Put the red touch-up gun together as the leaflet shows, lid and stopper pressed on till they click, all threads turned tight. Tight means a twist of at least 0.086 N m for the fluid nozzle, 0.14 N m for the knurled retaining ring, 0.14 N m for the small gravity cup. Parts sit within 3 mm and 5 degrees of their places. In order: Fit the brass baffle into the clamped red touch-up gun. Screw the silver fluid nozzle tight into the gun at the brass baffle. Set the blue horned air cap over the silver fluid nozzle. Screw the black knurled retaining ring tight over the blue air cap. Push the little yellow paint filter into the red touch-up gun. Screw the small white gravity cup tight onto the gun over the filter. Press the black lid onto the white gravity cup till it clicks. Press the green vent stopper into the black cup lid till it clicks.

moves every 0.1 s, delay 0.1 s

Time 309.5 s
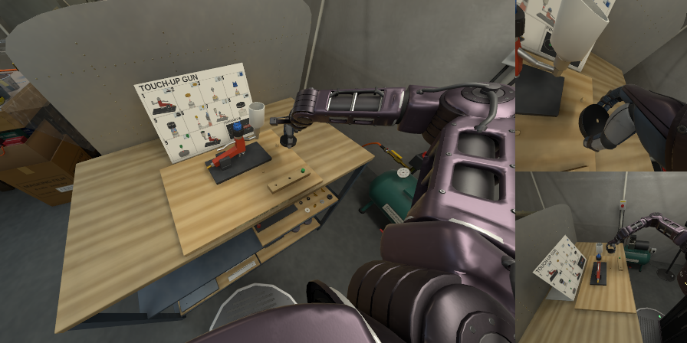C551 R527593368501600499499501600053t512506605i520571606m505571605r492535548l482535543e584537308

R485448505499491500500e492477499
R481449506500491500500e488478501
R477451508500491500500e483480504
R470459511500490500500e475482509
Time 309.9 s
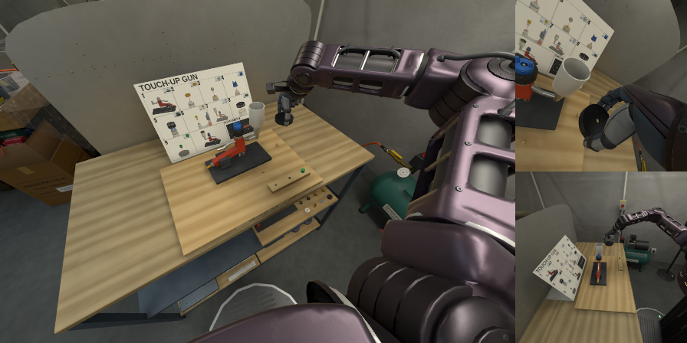C551 R519570371501600499484502599053t512506604i520571606m505571605r492535547l481536542e578528308

R461471514500490500500
R457485515500492500500
R460495514500493500500
R471503510500495500500
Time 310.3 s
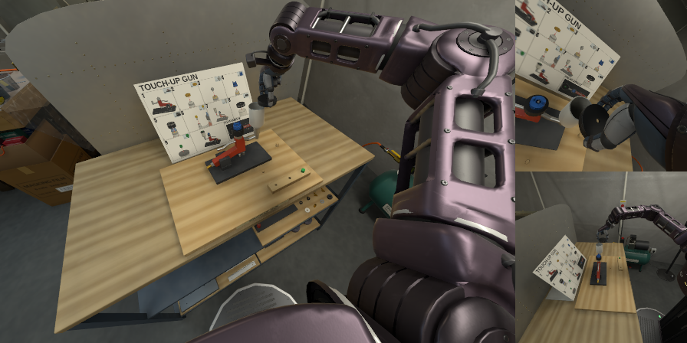C551 R503564377501600498473502596053t512506604i520571606m505571605r492535547l481536542e565524314

R484508505
R494508501
R499505499501500500500
hold
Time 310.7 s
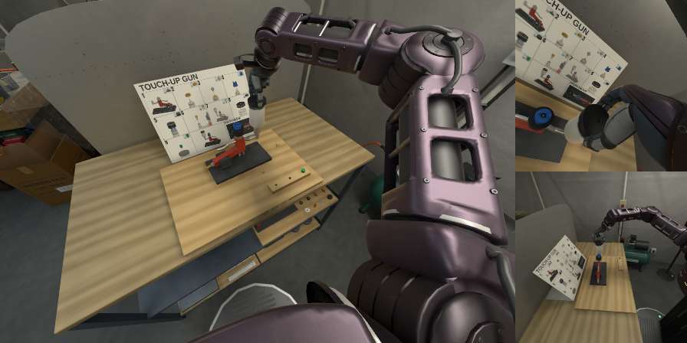C551 R501567378501600498472502596053t512506604i520571606m505571605r492535547l481536542e561525316

hold
R499499499
hold
R499501498
R499503497
R499505497
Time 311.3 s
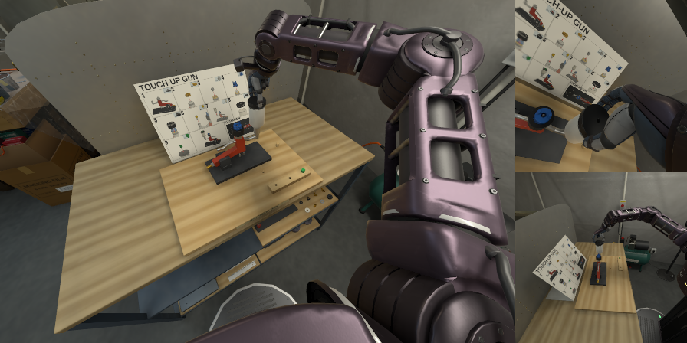C551 R501568378501600498472502596053t512506604i520571606m505571605r492535547l481536542e561526316

R499506498
Rt501513500i499495500r500501499
hold
hold
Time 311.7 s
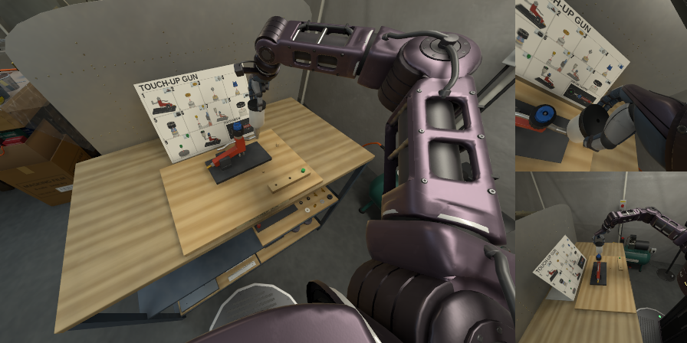C551 R501570378501600498472502596053t513506605i520571606m505571605r492536547l481536542e562526316

hold
hold
R499502499
R499503499t501509500i499496500m500495499
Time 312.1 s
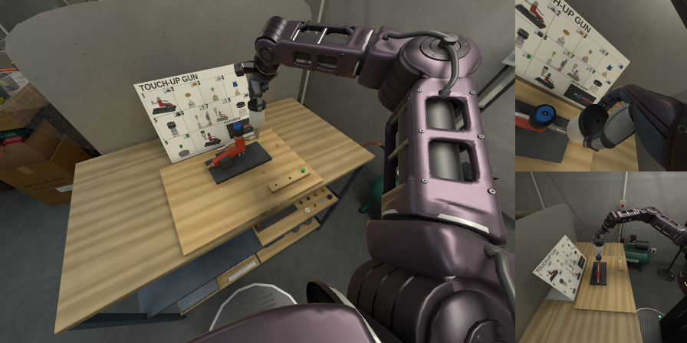C551 R500570378501600498472502596053t513506605i520571606m505571605r492536546l481536542e562526316

Rt500503500i500499500m500498500
Rt500499500i500501500m500501500
Rt500497500i500504500m500504500
hold
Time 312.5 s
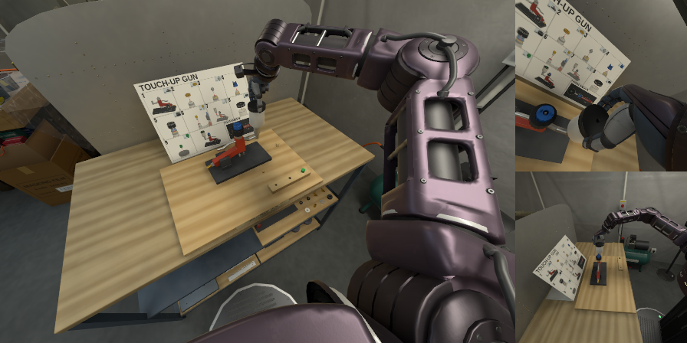C551 R500571378501600498472502596057t513503605i520573606m505573605r492536546l481536542e562527316

hold
Ri500502500m500503500r500499501l500500501
R500493497501500500500r500499503l500499503
R500487497502500501500t500504500i500496500m500494500r500498509l501497508
R500488497t500510500i500490500m500488500
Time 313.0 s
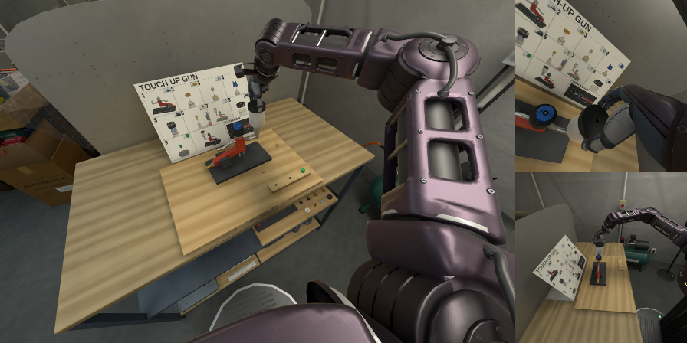C551 R501569378501600499472501596062t513502605i520576606m505577605r492535549l481535544e562526316

Rt500510500
Rt499509500i500496500m500495500l500500501
Rt499503500i500496500m500498500
Rt500503500
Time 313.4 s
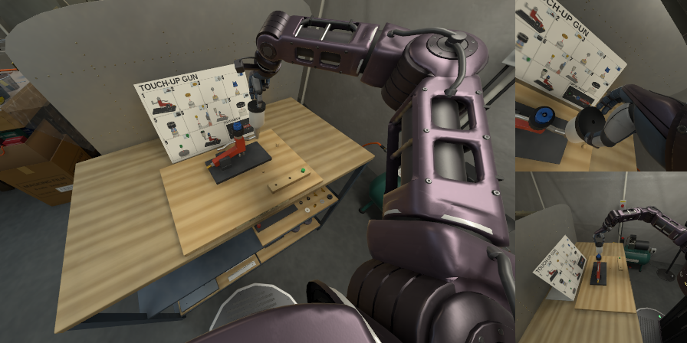C551 R501567378500600500472500596041t513513605i520567606m505565606r492534555l482533550e562526316

Rt500502499i500496499m500497499
Rt500500499i500499500m500499500
R500500499t500501500
R500503499i500501500e501498499
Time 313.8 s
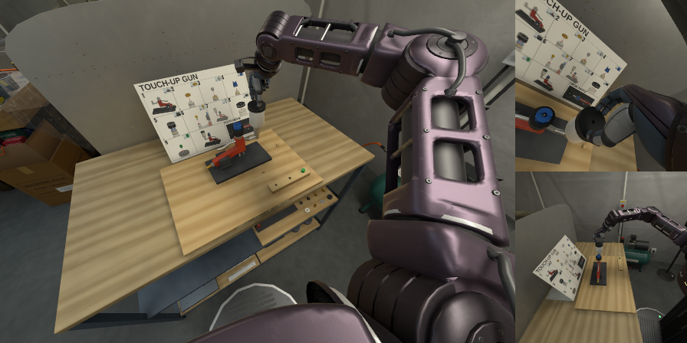C551 R501567378500600500472500596037t513514604i520564606m505564605r492534556l482533550e562526316

R499505499
R499506498
R499508498
R499511498t500499500
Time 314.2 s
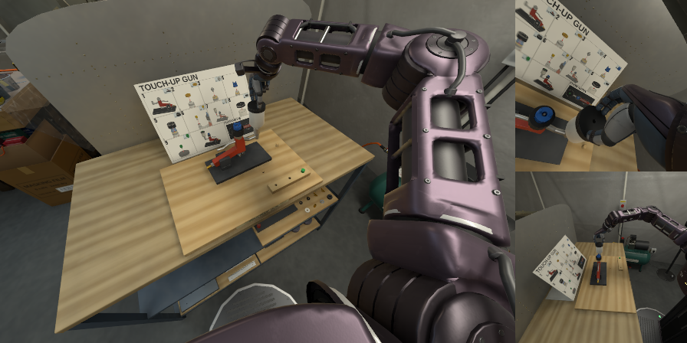C550 R501569378500600501472499596036t512515605i520564605m505564605r492534556l482533550e562526316

R499514499
R499516500t501499500m501500500
R499519500t502498500
hold
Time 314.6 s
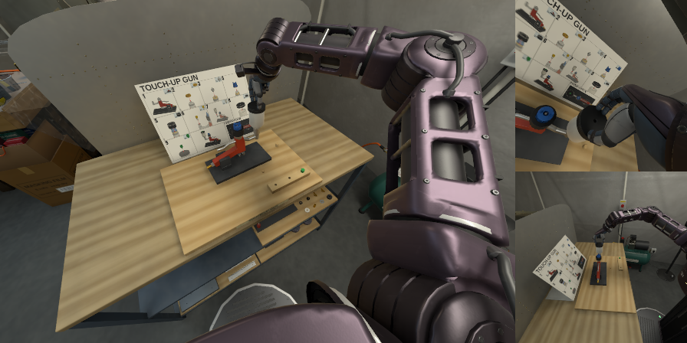C550 R500569378499600501472499596036t511516604i520565605m505565605r492534556l482533550e562526317

R499519501t502497501i501499500
Rt502498501i500499500
Rt502503501i500497500m500498500r500500499l500500499
Rt502508500i500495500m500496500r500500497l501500498
R499514501t502507500i500496500r500500498
R499505502t502502501i500498500m500498500l501500500
